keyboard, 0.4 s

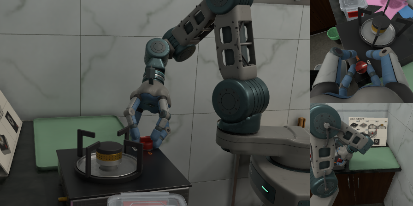R -5 348 967, -7 72 -69, -66 49 58, 45, tips 0 -32 157, 31 0 157, 0 33 158, -33 0 157. Base. Camera 453, 1 26 97, 100 -5 0

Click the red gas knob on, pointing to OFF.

> r12 x15 middle 0 -1 -1 ring 1 0 0
